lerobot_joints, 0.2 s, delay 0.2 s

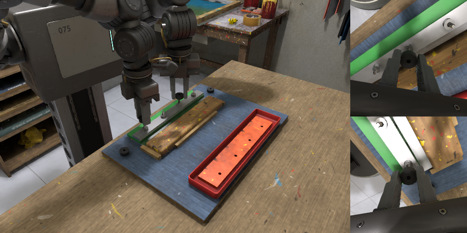R joints 126 2 -111 114 -58 26 -58, 414 -17 82, 0 0 -100, 99 -16 0, 24. L joints 125 20 -108 130 -65 21 161, 395 132 82, 0 0 -100, 63 78 0, 24. Torso joints 558. Camera 904 -339 507, -60 54 -59, 67 74 -2
{"right_j1.pos": 126.4, "right_j2.pos": 1.7, "right_j3.pos": -110.8, "right_j4.pos": 113.6, "right_j5.pos": -57.6, "right_j6.pos": 25.7, "right_j7.pos": -58.0, "right_grip.pos": 22, "left_j1.pos": 124.7, "left_j2.pos": 20.1, "left_j3.pos": -108.2, "left_j4.pos": 129.9, "left_j5.pos": -64.5, "left_j6.pos": 21.3, "left_j7.pos": 160.6, "left_grip.pos": 22, "t1.pos": 557.7}

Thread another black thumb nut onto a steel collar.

{"right_j1.pos": 125.4, "right_j2.pos": 1.2, "right_j3.pos": -111.2, "right_j4.pos": 113.5, "right_j5.pos": -57.4, "right_j6.pos": 24.5, "right_j7.pos": -57.9, "right_grip.pos": 0, "left_j1.pos": 123.8, "left_j2.pos": 20.1, "left_j3.pos": -108.5, "left_j4.pos": 130.6, "left_j5.pos": -64.4, "left_j6.pos": 20.0, "left_j7.pos": 161.1, "left_grip.pos": 0, "t1.pos": 557.7}
